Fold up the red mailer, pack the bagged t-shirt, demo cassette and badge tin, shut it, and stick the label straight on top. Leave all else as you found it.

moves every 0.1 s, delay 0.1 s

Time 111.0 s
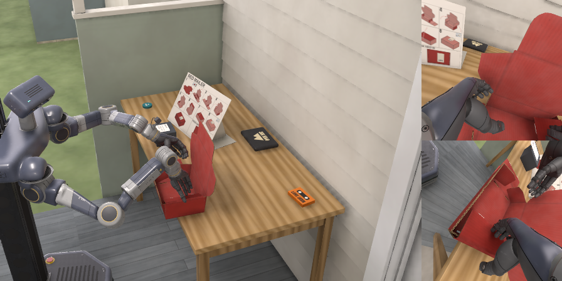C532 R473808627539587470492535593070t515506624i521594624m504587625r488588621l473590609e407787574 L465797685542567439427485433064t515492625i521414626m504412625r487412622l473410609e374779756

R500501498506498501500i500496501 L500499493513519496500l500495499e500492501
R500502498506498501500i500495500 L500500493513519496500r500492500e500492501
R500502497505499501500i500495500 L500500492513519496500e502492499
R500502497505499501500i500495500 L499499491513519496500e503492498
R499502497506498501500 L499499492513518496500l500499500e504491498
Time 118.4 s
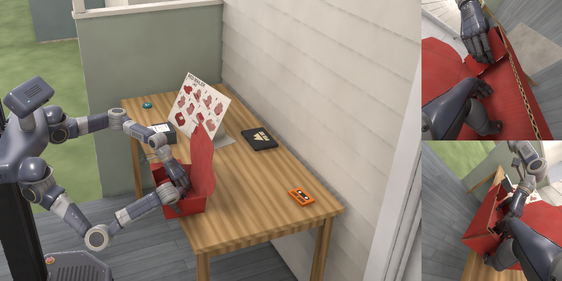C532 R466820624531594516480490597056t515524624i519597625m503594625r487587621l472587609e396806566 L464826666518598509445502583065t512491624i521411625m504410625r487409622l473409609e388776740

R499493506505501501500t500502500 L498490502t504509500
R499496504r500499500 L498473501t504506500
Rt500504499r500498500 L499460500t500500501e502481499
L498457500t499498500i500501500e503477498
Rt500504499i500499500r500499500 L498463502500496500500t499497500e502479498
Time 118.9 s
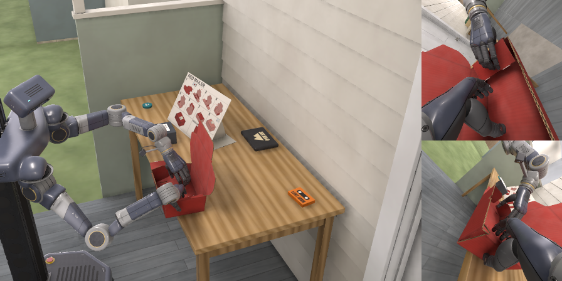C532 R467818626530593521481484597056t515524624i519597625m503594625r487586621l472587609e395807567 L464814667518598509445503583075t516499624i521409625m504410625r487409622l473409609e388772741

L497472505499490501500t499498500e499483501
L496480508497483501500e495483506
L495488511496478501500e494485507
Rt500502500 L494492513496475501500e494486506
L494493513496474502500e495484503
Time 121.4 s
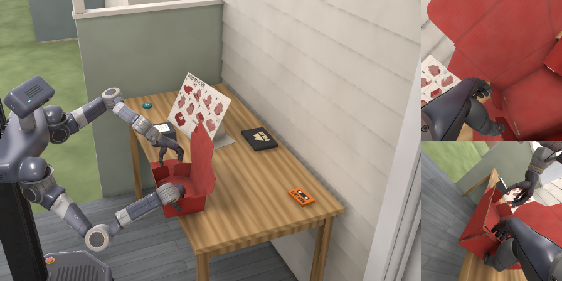C532 R466818626530593521481484597051t514525624i519594625m502589625r487586621l472587609e395807567 L456802685501600501406501467072t515497624i521410625m504410625r487409622l473409609e385751742

Ri500495500
Ri500495500
hold
Rt502502499i500496500m500497500
Ri500496500
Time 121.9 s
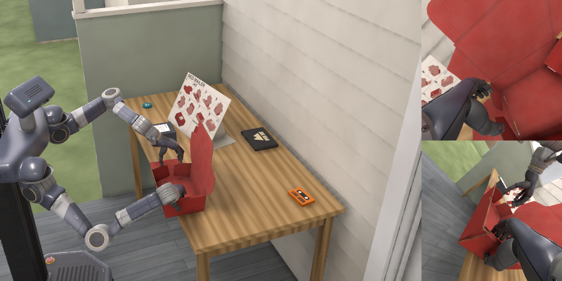C532 R466818626530593521481484597048t514525624i519589625m503586625r487586621l472587609e395807567 L456802685501600501406501467072t515497624i521410625m504410625r487409622l473409609e385751741

Rm500498500
Rm500499500
Rm500500501
Ri500496501
hold
Rt501503500m500501500
hold
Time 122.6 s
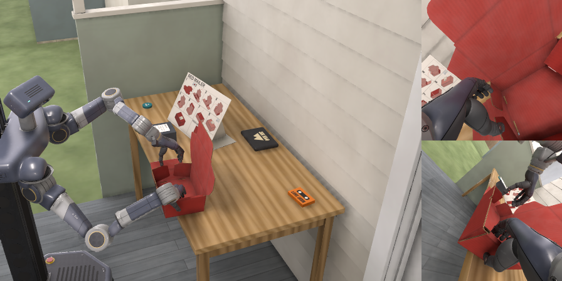C532 R466818626530593521481484597047t515525623i519588625m503587625r487586621l472587609e395807567 L456802685501600501406501467072t515497624i521410625m504410625r487409622l473409609e385751741

Ri500497500
hold
Rm500498500
hold
hold
hold
Ri500497499
Rm500499499
hold
Rm500498499
hold
hold
Rm500499500
Ri500497501
Rm500499501
hold
hold
hold
Ri500498500
hold
Rt501503499
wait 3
L498500502t500502500i500498500m500497500r500498500l500497499
L498501505500501500500t500507500i500493500m500492500r500493500l500493497
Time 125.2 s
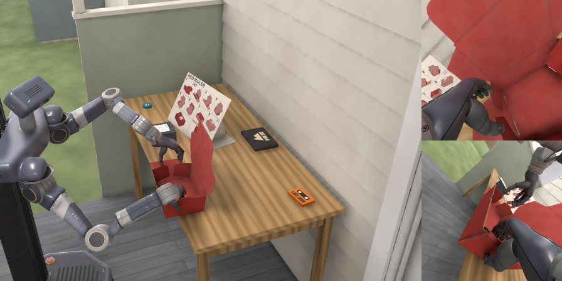C532 R466818626530593521481484597046t515525623i519587625m503585625r487586621l472587609e395807567 L456802685501600501406501467072t515497624i521410625m504410625r487409622l473409609e385751741

Ri500499500m499498499 L499501506500502500500
L499501506500502500500e496499505
L498501506500502500500
Rt501503500m500499500 L498501506500502500500
L499504504
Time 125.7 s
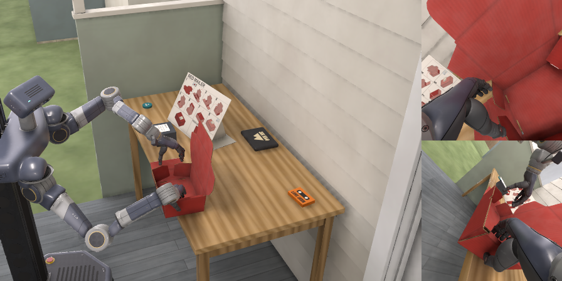C532 R466818626530593521481484597046t515525623i519587625m502584625r487586621l472587609e395807567 L456803688501600501405501469086t515504624i521403625m504403625r487402622l473404606e383751744

L499507502
Rm501499500 L499509500
L499508500
L499504500
L499503500
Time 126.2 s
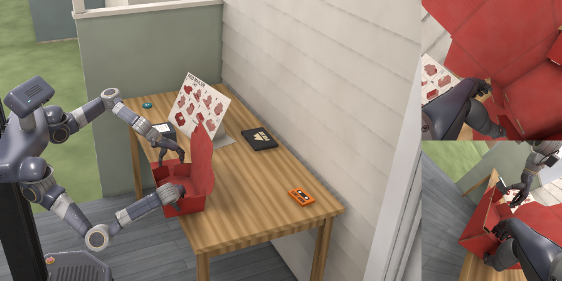C532 R466818626530593521481484597046t515525623i519588625m503585625r487586621l472587609e395807567 L456806689501600501404501470086t515504624i521403625m504403625r487402622l473404606e383753745

L499503500500500500500
hold
hold
Rm500500501 Lt502499500
hold
hold
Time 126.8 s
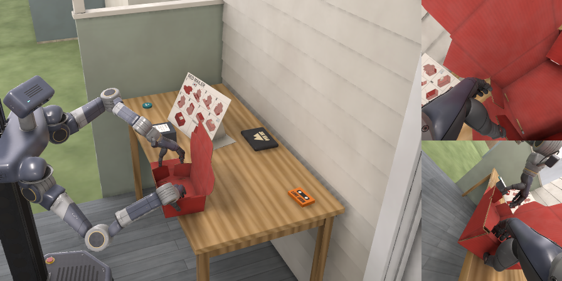C532 R466818626530593521481484597046t515525624i519588625m503585625r487586621l472587609e395807567 L456806689501600500404501470087t514504624i521403625m504403625r487402622l473404606e383753745

Rm500499500 L499504500t501493500i500507500m500507500r500506500l500505502
L499505500t500492501i500505501m500504501r500507500l500504502
Rt501502500 Lt501478501i500511501m500506500r500507500
Rm500499499 L498506501t502460497i500522501m500510500r500505500l499502501
Ri500499500 L499507501t503450490i500530499m500514499
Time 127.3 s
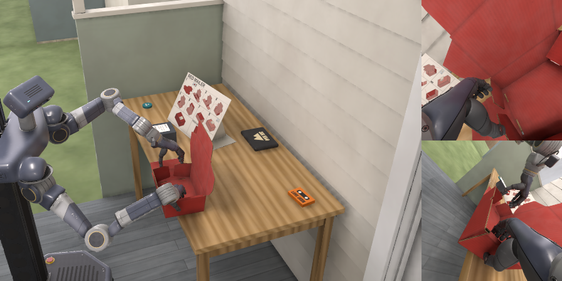C532 R466818626530593521481484597046t515525624i519587625m503585626r487586621l472587609e395807567 L456806689501600500404501471077t515498625i521404625m504408625r487409622l473408608e383753745

Rm500500499 L499506501t504459486i499528496m500516498r500504500l500504501
Ri500500499m500501500 L498505500t499522502i500496499m500502500r500506500l500505500
L499503500500499500500t497539508i500482501m500494501r500502500l500502500
L499501500
Ri500499501 Lt499515501i500493500
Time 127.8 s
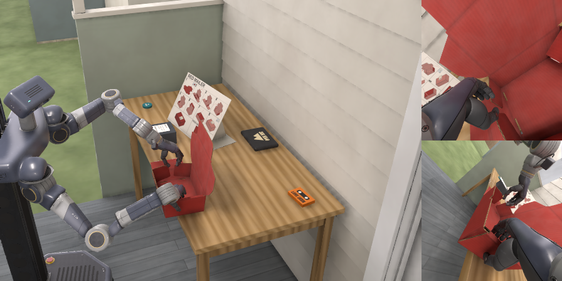C532 R466818626530593521481484597047t515525624i519588624m503585625r487586621l472587609e395807567 L456809689501600500405501470041t516477623i521422625m504419625r487416622l472414609e383754745

hold
Rt500501500m500499501 Li500499500m500499500
hold
hold
Rm500499500
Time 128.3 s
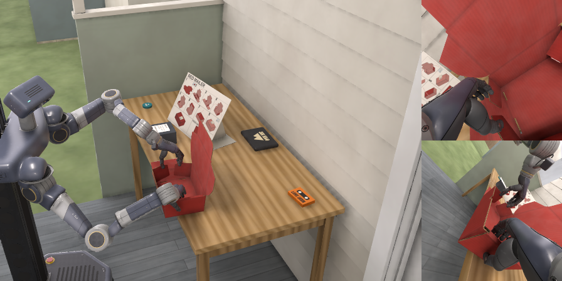C532 R466818626530593521481484597047t515525624i519588625m503586625r487586621l472587609e395807567 L456809689501600500405501470061t515491624i521415625m504415625r487415622l472413609e383754745

hold
L499500501
Ri500499500 L499501502i501500500
Rt500501499m500499499
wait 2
R499499500t499500500 Li499500500
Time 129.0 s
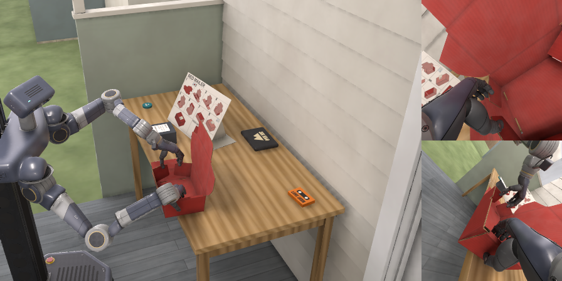C532 R466818626530593521481484597047t515525623i519588625m503585625r487586621l472587609e395807567 L456810689501600500405501470062t515492624i521415625m504415625r487415622l472413609e383755746

hold
hold
Rt500501500
hold
hold
Rm501500501
hold
Lm500501500
Rm500499500
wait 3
Rt501501500
Rm499499500
hold
Lm501500501
hold
Rm500500499
Ri500499499
hold
Lm500501499
hold
Rt500502500i500499501m500500501
hold
Rm501499501
Rt500501499m501499500
hold
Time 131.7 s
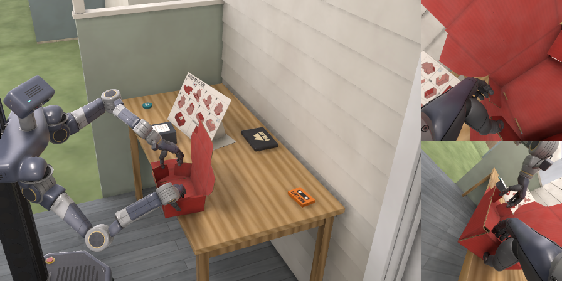C532 R466818626530593521481484597046t515525624i519588625m503585626r487586621l472587609e395807567 L456810689501600500405501470061t515492624i521415625m504415625r487415622l472413609e383755746

hold
Ri501499500
hold
hold
Ri500499500
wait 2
Rt500502500m499499499
hold
Ri499499500
Rt500501500 L499498500m499500500
L499486500
L500474499500501499500
Rm501500500 L503475489500508498500
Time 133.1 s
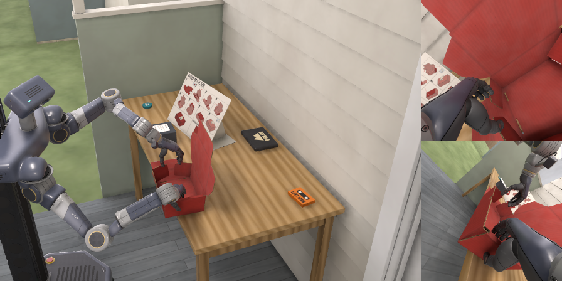C532 R466818626530593521481484597046t515525623i519587625m502585624r487586621l472587609e395807567 L456806689501600501405501470061t515492624i521415625m503415625r487415622l472413609e383754746

L508484478500518498500m501500500e504497494
L512490471500524497500
Ri501499500 L513492468500527496500
Rt500502500m500500501 L513493466500528496500
L514493467499528496500e510510489
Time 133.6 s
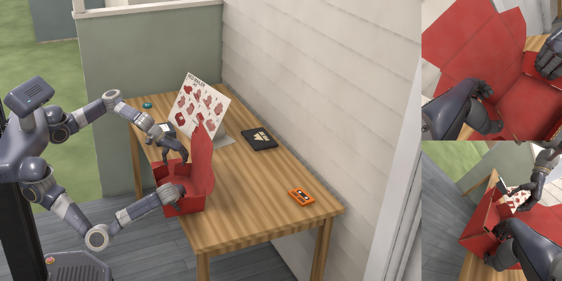C532 R466818626530593521481484597046t515525623i519588625m503585624r487586621l472587609e395807567 L461799677506600499400506504061t515492624i521415625m504415625r487415622l472413609e385754743

L513493467499528496500
L513493468500528495500
Rt500501500 L513498468500528495500
L513503469500528496500
Rm499500500 L513506470499528496500
